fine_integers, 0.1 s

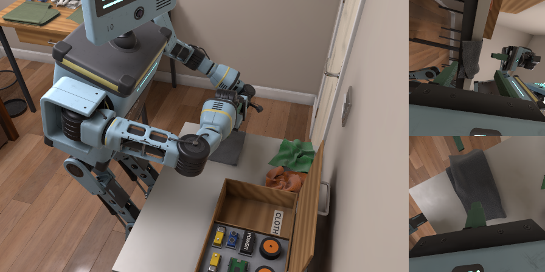R 399 124 81, -1 19 -98, 99 -15 -4, 0. L 400 299 1, 1 -100 0, -1 0 100, 84. Base. Camera 643 -932 1096, -22 69 -69, 96 29 -2
39927,12359,8095,-22695,-19352,-1804,0,39986,29894,110,15737,-9,107,8364,0,0,0

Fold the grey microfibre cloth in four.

40923,14999,6667,-22692,-19210,-2000,150,40054,29341,94,15740,-4,108,8364,0,-3,-1
